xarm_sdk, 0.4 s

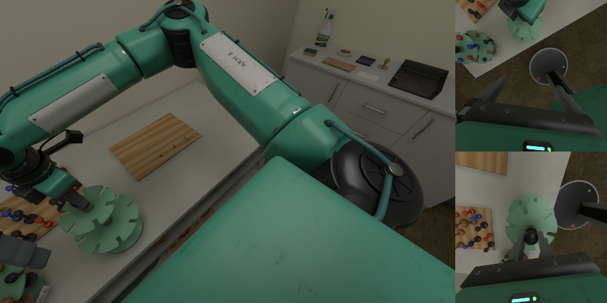R 506 65 257, 0 0 -100, -92 -39 0, 29. L 336 124 430, 0 0 -100, -61 -79 0, 110. Base. Camera 110 -53 682, 44 -45 -78, -71 -70 0
right.set_servo_cartesian([506.3, 65.4, 257.1, 179.9, -0.1, -67.2])
right.set_gripper_position(221)
left.set_servo_cartesian([336.4, 123.9, 429.8, 179.8, -0.2, -37.7])
left.set_gripper_position(850)
base.move(0.0, 0.0, 0.0)

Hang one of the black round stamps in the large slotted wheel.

right.set_servo_cartesian([506.0, 66.2, 257.2, 180.2, 0.1, -78.7])
right.set_gripper_position(191)
left.set_servo_cartesian([336.3, 123.7, 430.0, 179.9, -0.1, -37.7])
base.move(0.0, -0.1, 0.0)
